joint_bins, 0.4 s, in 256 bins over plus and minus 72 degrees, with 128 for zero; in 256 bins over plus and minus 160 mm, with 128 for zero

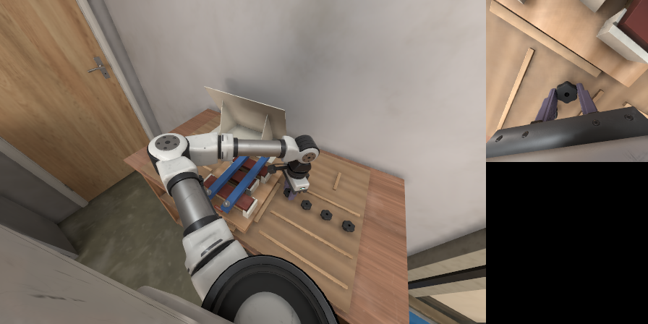R joints -57 96 93 124 87 84 -6, 637 -32 53, 0 0 -100, 87 49 0, 37. Torso joints 617. Base. Camera 246 26 590, 66 22 -72, 32 -95 0

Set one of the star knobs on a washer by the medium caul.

123 134 113 113 115 140 187 64 128 128 128 128
